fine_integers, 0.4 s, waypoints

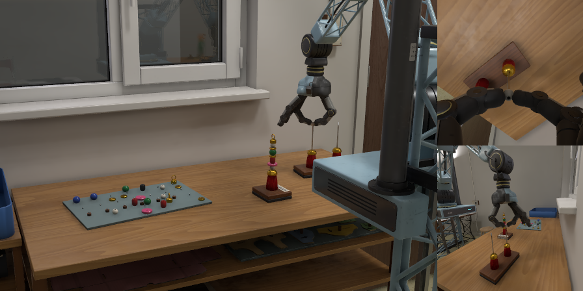R 759 -155 183, 0 1 -100, 74 67 1, 9, tips 0 -19 158, 30 107 169, 0 13 160, -30 108 169. Base. Camera -875 940 629, 88 -39 -26, -41 -91 0
75939,-15475,18344,12711,28720,153,855,0,-1897,15772,3034,10718,16919,0,1288,15979,-3034,10846,16856,0,0,0

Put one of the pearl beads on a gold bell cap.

75931,-15469,16041,12820,28654,164,0,0,-1624,15629,3034,10726,16911,0,813,15718,-3034,10941,16906,28,0,8
